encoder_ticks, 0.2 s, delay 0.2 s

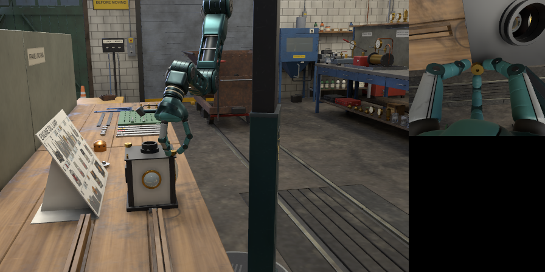R joints -87 29 81 -7 -71 -169, 118 524 188, 0 1 -100, -23 -97 -1, 27, tips 0 -22 152, 18 11 151, -19 11 151. Torso joints 827. Base. Camera -254 1669 517, 22 -95 -23, -97 -23 -1
1054,2380,2972,1963,1245,120,27,0,-22,152,18,11,151,-19,11,151,827,0,0,2048

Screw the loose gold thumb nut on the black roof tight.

1053,2383,2965,1959,1244,131,21,0,-18,152,16,9,152,-16,9,153,827,0,0,2048
